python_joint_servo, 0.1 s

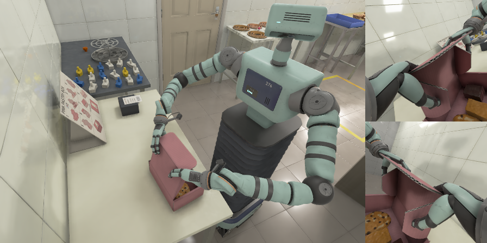R joints 41 45 -40 97 75 -35 24, 551 -84 179, 15 55 -82, 80 42 42, 55, tips 12 6 104, 18 74 105, 3 73 105. L joints 47 46 -47 91 89 -30 10, 559 72 177, 11 -56 -82, -76 49 -43, 55, tips 12 -5 104, 17 -73 105, 3 -73 105. Torso joints 303. Base. Camera 830 433 871, -44 -60 -67, -83 56 5
right.servo_j([0.713, 0.781, -0.696, 1.688, 1.309, -0.607, 0.424])
right.gripper.move(0.055)
right.move_thumb(0.012, 0.006, 0.104)
right.move_index(0.018, 0.074, 0.105)
right.move_middle(0.003, 0.073, 0.105)
left.servo_j([0.828, 0.801, -0.828, 1.590, 1.550, -0.519, 0.180])
left.gripper.move(0.055)
left.move_thumb(0.012, -0.005, 0.104)
left.move_index(0.017, -0.073, 0.105)
left.move_middle(0.003, -0.073, 0.105)
torso.move(0.303)
base.move(0.000, 0.000, 0.000)

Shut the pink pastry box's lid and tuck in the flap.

right.servo_j([0.629, 0.757, -0.678, 1.749, 1.139, -0.567, 0.431])
right.gripper.move(0.054)
right.move_thumb(0.014, 0.007, 0.104)
right.move_index(0.018, 0.073, 0.105)
right.move_middle(0.004, 0.074, 0.105)
left.servo_j([0.751, 0.800, -0.820, 1.663, 1.339, -0.452, 0.240])
left.gripper.move(0.054)
left.move_thumb(0.014, -0.006, 0.105)
left.move_middle(0.004, -0.073, 0.106)
